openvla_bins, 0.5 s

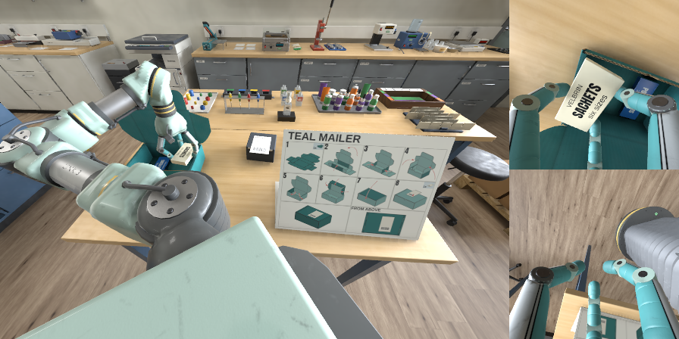R 495 304 193, 2 69 72, -96 -18 20, 30, tips 0 -23 147, 20 12 147, -20 12 147. L -265 -66 617, 0 70 72, -67 53 -51, 65, tips 0 39 146, 40 -23 147, -33 -17 145. Base. Head 60 46. Camera 511, 0 -70 -72

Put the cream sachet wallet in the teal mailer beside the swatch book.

128 128 128 128 128 128 54 128 128 128 128 128 128 128 128 128 103 161 176 128 114 112 91 128 128 128 128 128 128 128 126 128 128 128 128 128 128
